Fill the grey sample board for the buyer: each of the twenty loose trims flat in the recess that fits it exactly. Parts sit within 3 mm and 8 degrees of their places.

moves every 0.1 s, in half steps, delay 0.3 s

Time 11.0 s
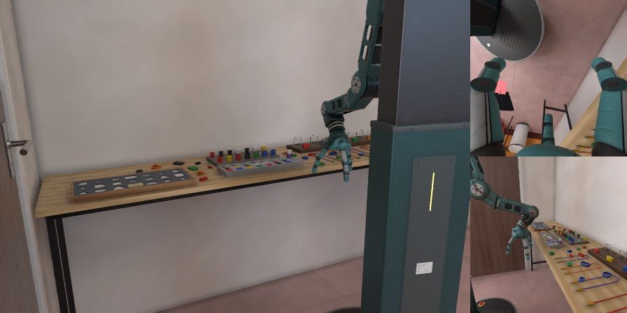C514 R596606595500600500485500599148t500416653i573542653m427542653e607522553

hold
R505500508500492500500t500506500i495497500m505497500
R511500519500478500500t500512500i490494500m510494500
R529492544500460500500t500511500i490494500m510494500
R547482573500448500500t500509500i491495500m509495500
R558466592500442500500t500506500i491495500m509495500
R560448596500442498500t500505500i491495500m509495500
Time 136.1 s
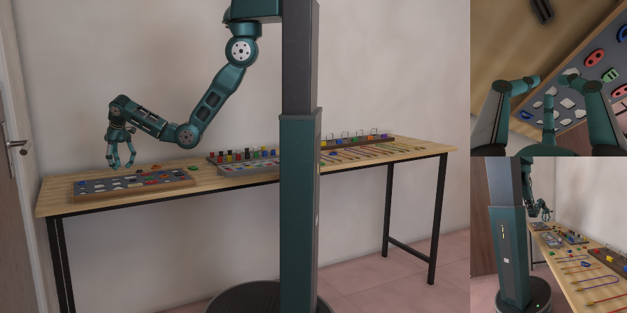C514 R394594604499600500553500415035t500474652i522513653m478513653e462566580

R607506577500528498500
R601512572500528498500
R580522557502524498500
R555532539502518498500
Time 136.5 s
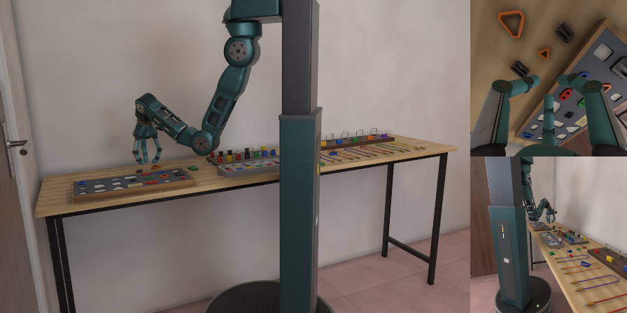C514 R416595620499600499536500407035t500474652i522513653m478513653e476572585

R525524518
R508510505
hold
hold
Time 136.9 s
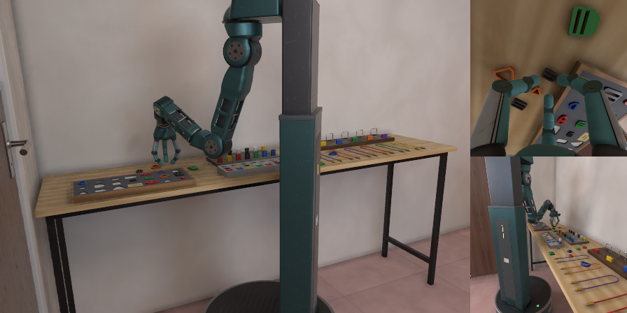C514 R429600629500600500523500403035t500474652i522513653m478513653e484575586

R498520500
R498536500
R500538500
R500526500
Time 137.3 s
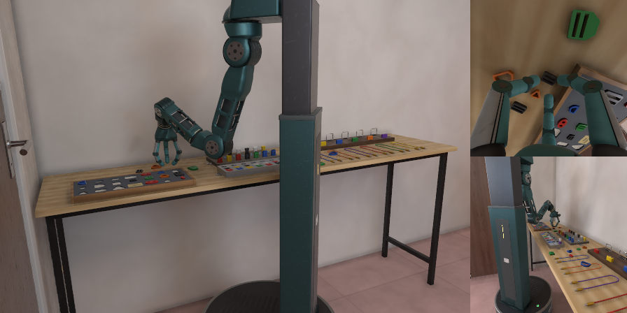C514 R429601629500600500523500403035t500474652i522513653m478513653e484575585

R502514500
hold
R500502500
hold
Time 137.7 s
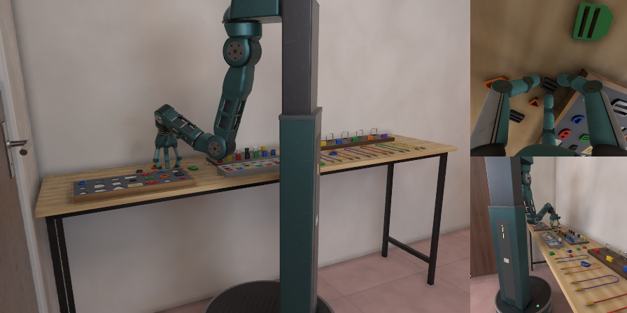C514 R429607629500600500523500403035t500474652i522513653m478513652e486576584

Rt500503500i498499500m502499500
Rt500505500i496497500m504498500
Rt500505500
Rt500505500i496497500m504498500
Rt500505500i496497500m504498500
Rt500505500i496497500m504498500
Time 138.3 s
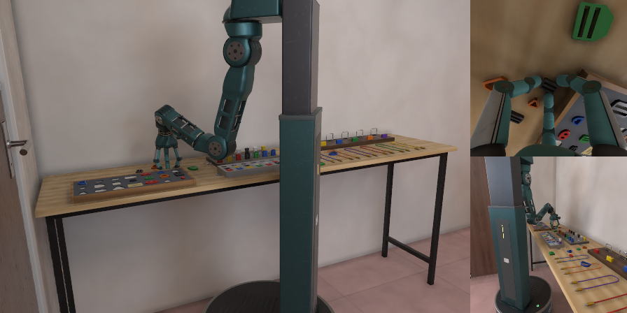C514 R429607629500600500523500403028t500478652i520511653m480511652e486576584

Rt500501500i499499500m501499500
Rt500500499i498499499m502499499
hold
R500498500
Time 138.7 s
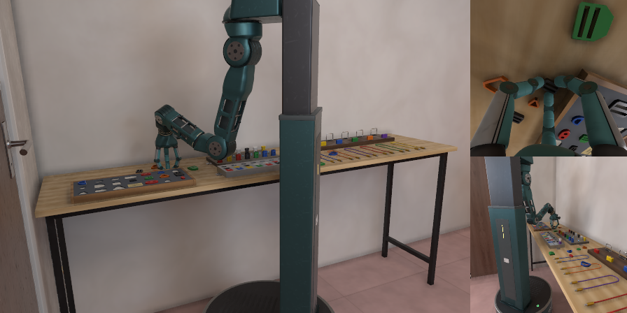C514 R429607629500600500523500403023t500482653i518510653m482511653e486576584

R500488500
R500466498t500501500
R505444490500496500500
R525438458500490500500
R543448429500482500500
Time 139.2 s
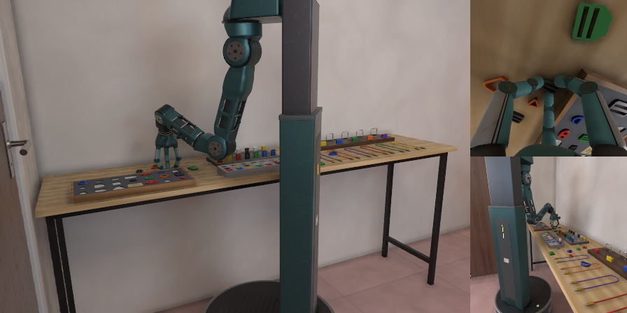C514 R429605629500600500523500403023t500481652i518510653m482510653e486576585

R549472421500478500500
R542494431500480500500
R525506458
R509504485498496498500
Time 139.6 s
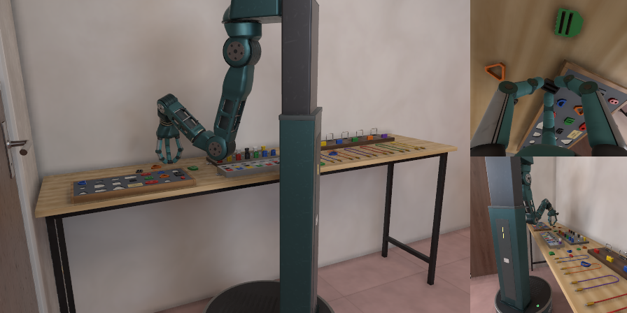C514 R434594619500600501532501405023t500482652i518510653m482510653e490577581

R500502500
hold
hold
hold
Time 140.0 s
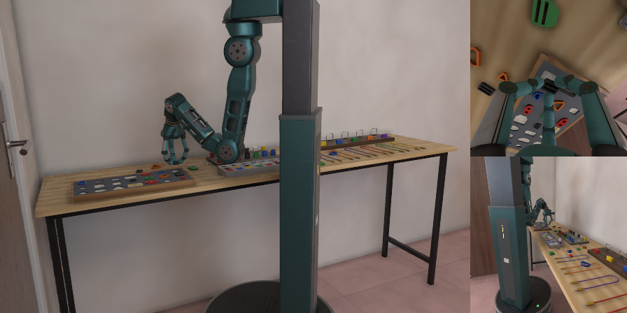C514 R439594612500600500539500408023t500482652i518510653m482510653e494578578

R498516502
R496532502
R498534502
R498524500
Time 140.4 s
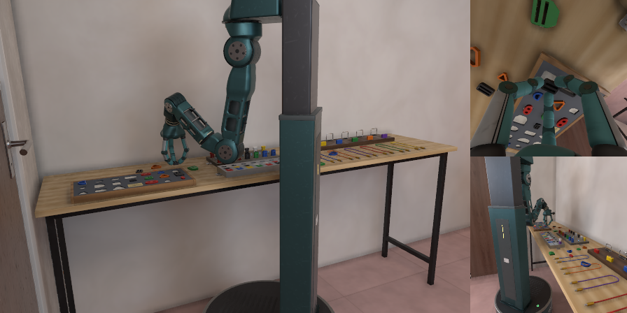C514 R439595612500600500539500408023t500482652i518510653m482510653e495578578

R500514500
R500508500
R500504500
hold
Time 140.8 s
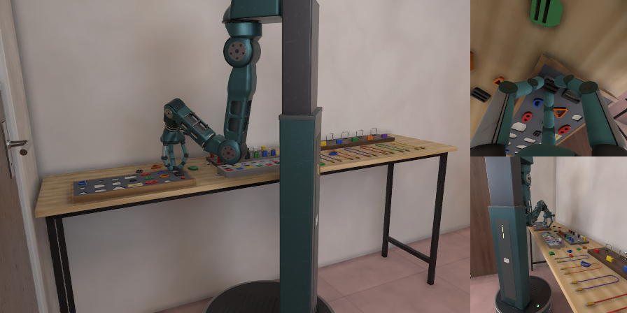C514 R438601612500600500538500408023t500482652i518510653m482510653e497578577

hold
hold
Ri499500500m501500500
Rt500499500i501500500m499500500
Rt500498500i501501500m499501500
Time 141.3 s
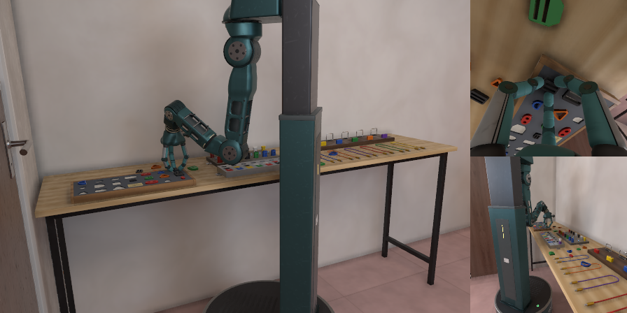C514 R438601612500600500539500408023t500482652i518510653m482511653e498579577

Rt500497500i502501500m498501500
Rt500497500i503502500m497502500
Rt500497500i504502500m496502500
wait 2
Rt500499500
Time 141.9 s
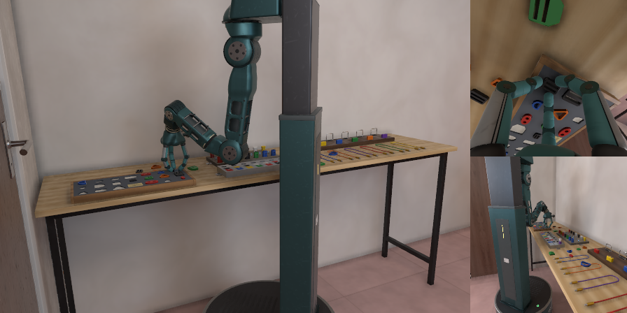C514 R438601612500600500539500408029t500478652i520511653m480512653e498579577

R500496500
R502474502500502502500
R513450509500508502500t500499500i499500500m501499500
R546442529502524504500
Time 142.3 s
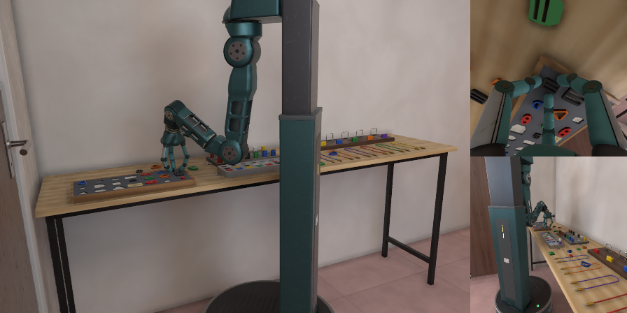C514 R438601612500600500539500408033t500477652i522513653m477513653e498579577

R581448551504542504500
R606466565504554506500
R615482573504562506500
R619494574504568504500
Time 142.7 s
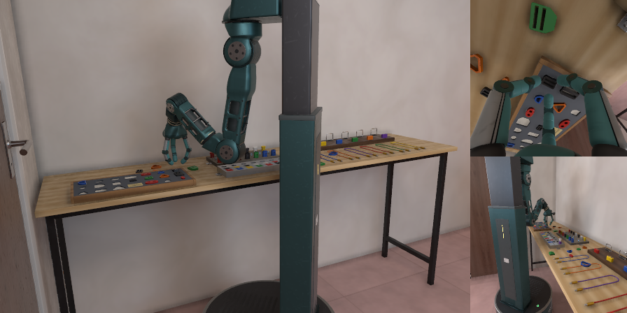C514 R444592616498600501528502404033t500476652i522512653m478513653e496578579

R617498575504570502500
R617500573504570500500
R619502574504568500500
R619502576502566500500
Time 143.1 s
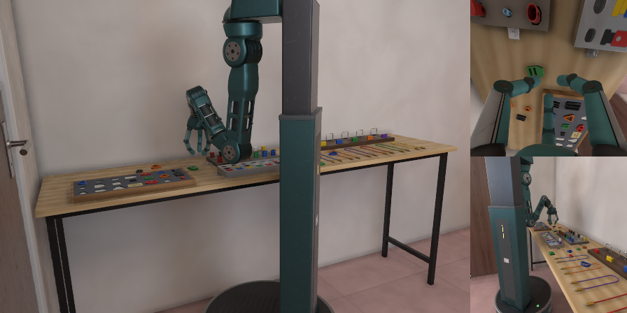C514 R468588631495600505483504401033t500476652i521512653m478512653e502579579

R619502576500564498500
R617500577500562498500
R617500575500558498500
R619500576500552498500
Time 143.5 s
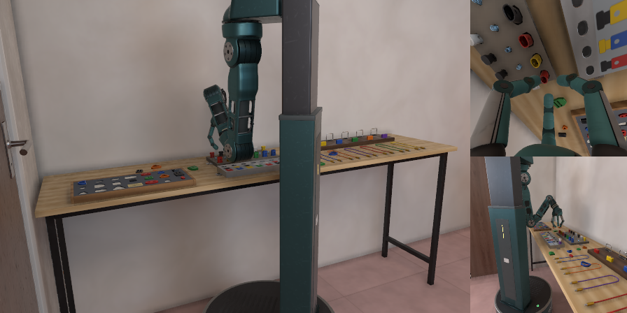C514 R492588646497600508440505420033t500476652i521512653m478512653e502578586

R619502576498550498500
R619502576496546500500
R619500576496542500500
R619502576496540500500
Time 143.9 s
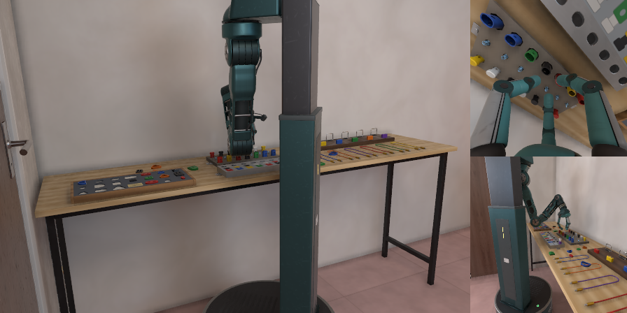C514 R516588662500600508414504449033t500476652i521512653m478512653e506575601

R617508577494538500500
R615520575494534500500
R607534569496530500500
R579550551498522500500
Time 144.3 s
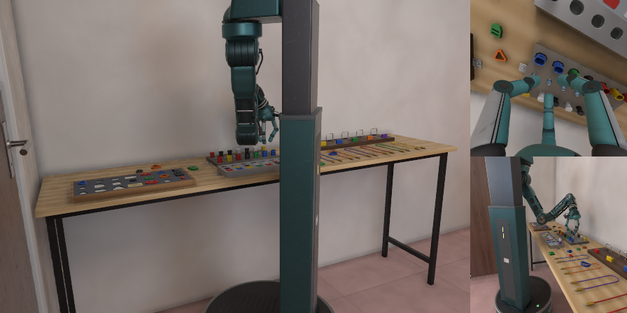C514 R540589677500600504403501477033t500476652i521512653m478512653e516566618

R546558531500512500500
R519542513
R504516504502502498500
R500502500
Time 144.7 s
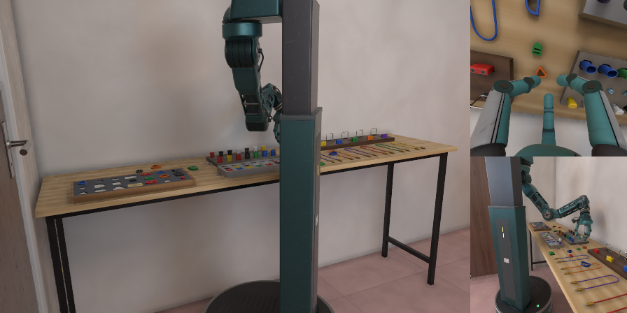C514 R559597689499600499400499496033t500476652i521512653m478512653e524557628

hold
hold
hold
R500518500
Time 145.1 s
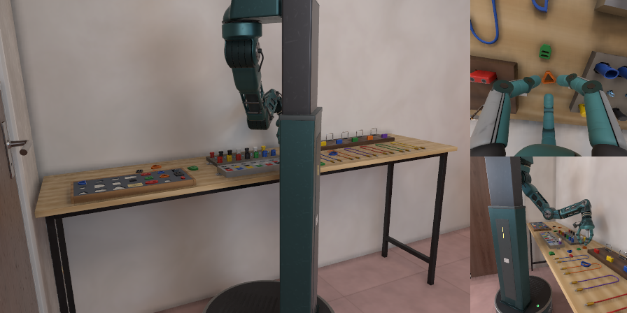C514 R561600690500600500400500497033t500476652i521512653m478512653e524558628

R500536500
R498540500
R500526500
R500512500
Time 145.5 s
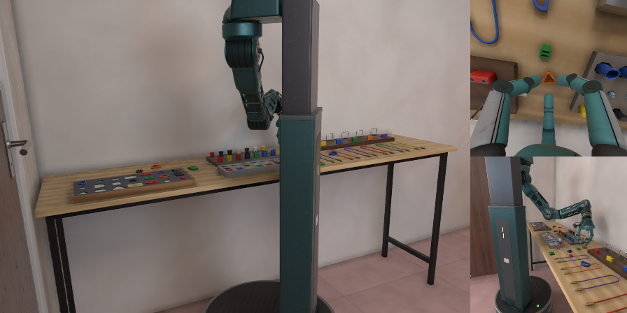C514 R561603690500600500400500497033t500476652i521512653m478512653e524558627

R500504500
hold
hold
Rt500505500i496498500m504497500
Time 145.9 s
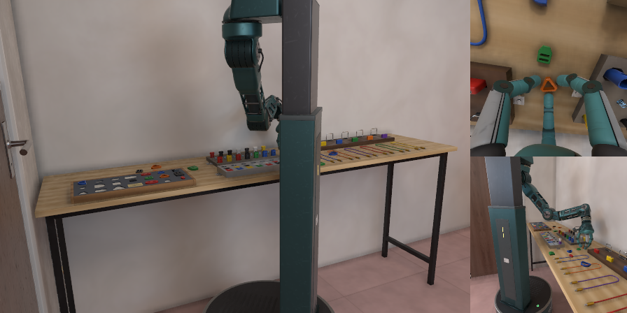C514 R561607690500600500400500497033t500476652i521512652m479512652e524558627

hold
Rt500505500i496498500
Rt500505500i496498500m505497500
Rt500505500i496498500
Rt500505500i496498500m504497500
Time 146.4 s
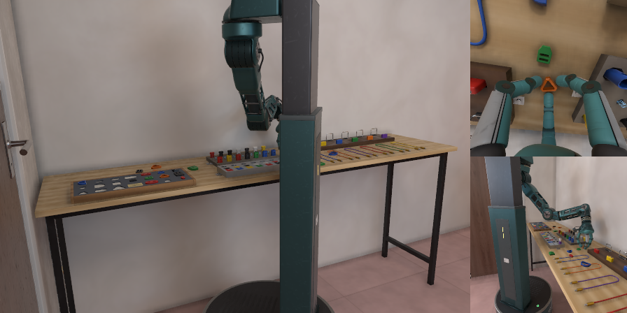C514 R561607690500600500400500497026t500480652i519511652m481511653e524558627

Rt500501499i499499499m502499499
Ri498499499
R500502498
R500496498m502499499
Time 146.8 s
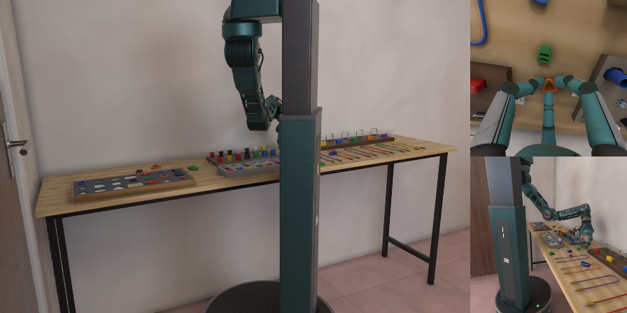C514 R561607690500600500400500497020t500484653i517510653m484509653e524558627

R500480498
R498456498
R477436489500494500500
R446428473502486500500
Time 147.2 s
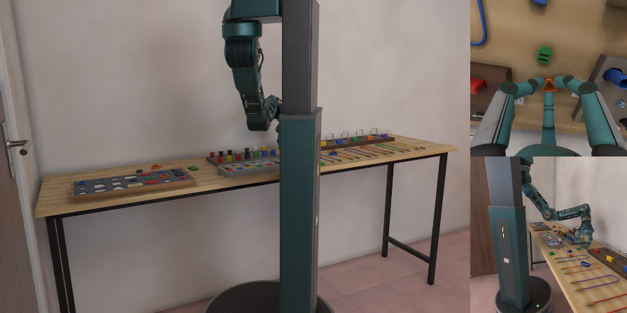C514 R561606690500600500400500497020t500483652i517510653m484509652e524559627

R415436457504476498500
R394454445504470498500
R384472439502466498500
R380482438502462500500
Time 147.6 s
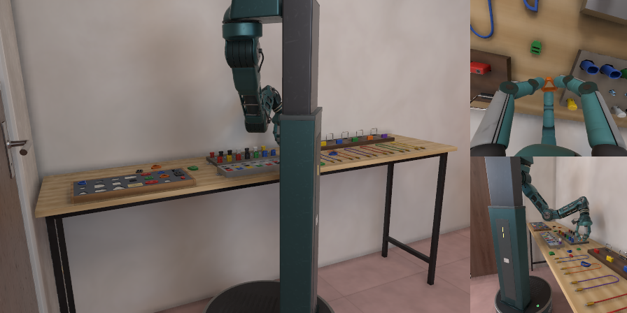C514 R551592685501600502401501488020t500483652i517510653m484509652e519562623

R380490436504460500500
R380496436504458500500
R382500436502456500500
R381500434502452500500
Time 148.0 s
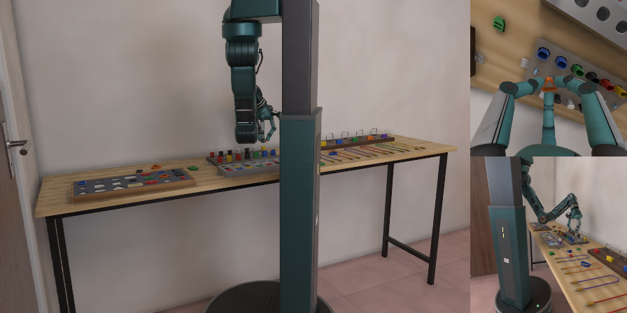C514 R527587673501600506407503463020t500483652i517510653m484509652e508571611

R381502434502448500500
R383502433500446500500t500501500
R385502431500444502500
R385502429500442502500
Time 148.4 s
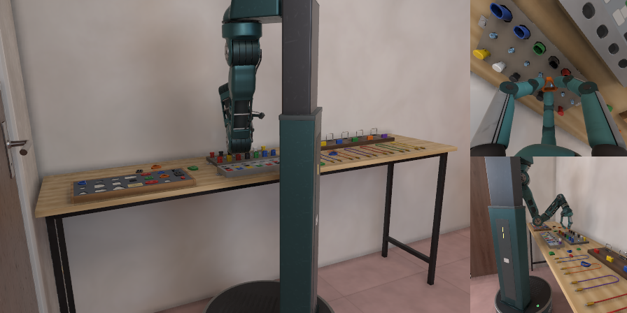C514 R503587659500600509425506435020t500483652i517510653m484509652e501576596

R385502427500440500500
R385500425498438500500
R385500425498436500500
R387502423498436500500
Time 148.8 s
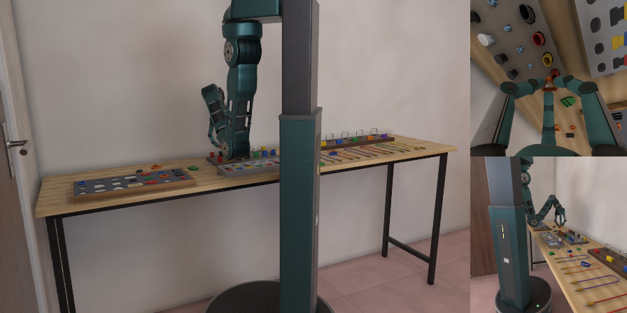C514 R479587645498600509457507410020t500483652i517510653m484509652e499578586

R389502423498436500500
R391500421498436500500
R391500419498438500500
R390502415498440500500
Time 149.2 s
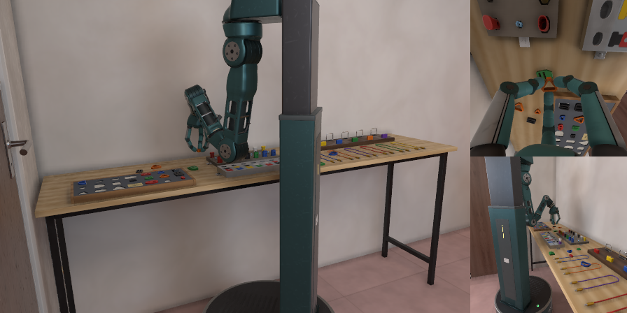C514 R456587629495600506500507400020t500483652i517510653m484509652e496578581

R392500415498444500500
R394500413498444498500
R394500413498446498500
R396502411498450498500
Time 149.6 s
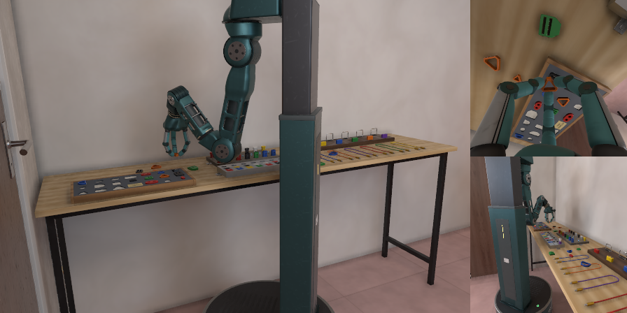C514 R434587612495600504541506409020t500483652i517510653m484509652e489577579

R396502409498454500500
R398500406498454500500
R400500406498456498500
R400502406500460498500
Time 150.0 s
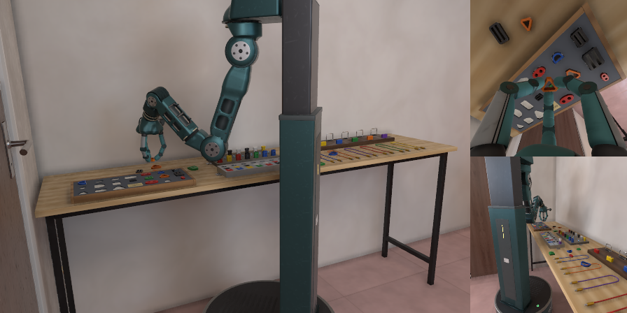C514 R413587594496600502570504429020t500483652i517510653m484509652e478574576

R400504404500462500500
R401504402498464500500
R404508404498466498500
R404514406500468498500
